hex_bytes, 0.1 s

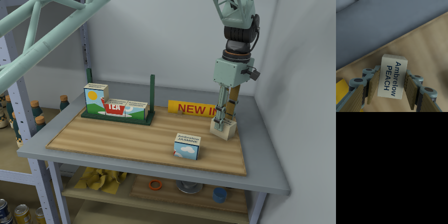R 233 455 778, 0 100 0, -70 0 -72, 49. Camera 520, 2 48 88, 100 -5 0

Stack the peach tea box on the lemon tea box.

7E48197A77FF800839BA2
